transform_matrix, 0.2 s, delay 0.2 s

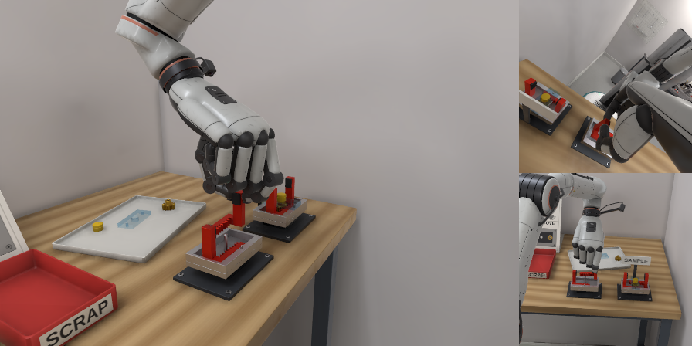R 560 -135 98, -1 0 -100, -98 -18 1, 2, tips 24 50 154, 26 81 156, 9 64 89, -15 61 79, -31 59 73. Camera 203 238 299, 62 -73 -28, -76 -65 0
matrix: 0.181 -0.983 -0.007 0.560 -0.983 -0.181 0.003 -0.135 -0.004 0.006 -1.000 0.098; gripper: 0.002; thumb: 0.024 0.050 0.154; index: 0.026 0.081 0.156; middle: 0.009 0.064 0.089; ring: -0.015 0.061 0.079; little: -0.031 0.059 0.073

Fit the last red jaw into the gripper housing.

matrix: 0.183 -0.983 -0.012 0.560 -0.983 -0.183 0.003 -0.136 -0.005 0.011 -1.000 0.096; gripper: 0.000; thumb: 0.026 0.060 0.150; index: 0.028 0.071 0.151; middle: 0.009 0.063 0.090; little: -0.030 0.059 0.073
